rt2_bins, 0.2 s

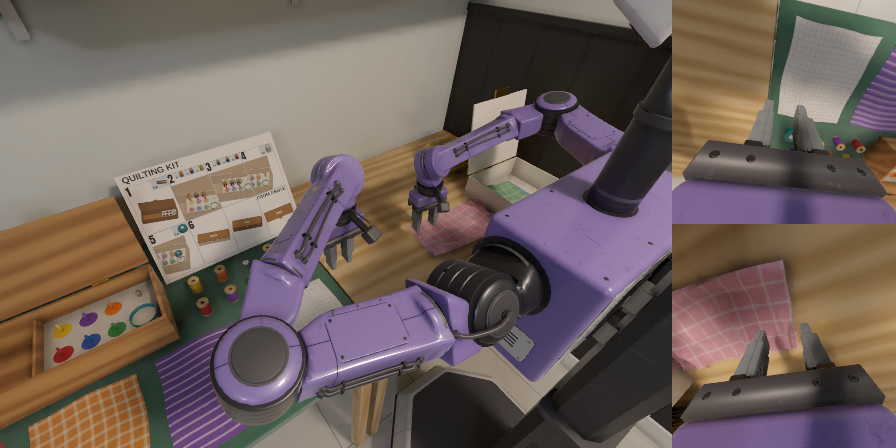R 421 -55 59, -1 -6 -100, 16 98 -7, 44. L 347 287 180, 0 0 -100, -1 100 0, 29. Base. Camera -65 541 717, 64 -38 -67, -53 -85 -2

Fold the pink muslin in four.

0 123 130 124 126 128 128 135 128 128 128 128 128 128 178 128 128 128
